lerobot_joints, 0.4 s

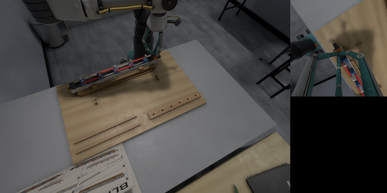R joints 101 51 -89 125 -87 92 -46, 389 -134 91, -1 0 -100, 51 -86 0, 3, tips 0 -8 199, 7 3 200, -6 4 199. Torso joints 251. Base. Camera 850 -419 607, -43 23 -87, 43 90 3
{"j1.pos": 100.6, "j2.pos": 51.0, "j3.pos": -89.5, "j4.pos": 125.4, "j5.pos": -86.6, "j6.pos": 91.7, "j7.pos": -46.2, "grip.pos": 2, "thumb_x.pos": 0.0, "thumb_y.pos": -8.4, "thumb_z.pos": 198.9, "index_x.pos": 7.3, "index_y.pos": 3.1, "index_z.pos": 199.6, "middle_x.pos": -5.7, "middle_y.pos": 4.2, "middle_z.pos": 198.8, "t1.pos": 250.8, "forward.pos": 0.0, "left.pos": 0.0, "turn_left.pos": 0.0}

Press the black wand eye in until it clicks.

{"j1.pos": 100.1, "j2.pos": 50.9, "j3.pos": -88.8, "j4.pos": 125.5, "j5.pos": -86.9, "j6.pos": 92.1, "j7.pos": -63.1, "grip.pos": 0, "thumb_x.pos": 0.0, "thumb_y.pos": -2.8, "thumb_z.pos": 197.1, "index_x.pos": -0.2, "index_y.pos": -2.4, "index_z.pos": 196.4, "middle_x.pos": -0.4, "middle_y.pos": 0.8, "middle_z.pos": 196.8, "t1.pos": 250.8, "forward.pos": -0.1, "left.pos": 0.0, "turn_left.pos": 0.0}
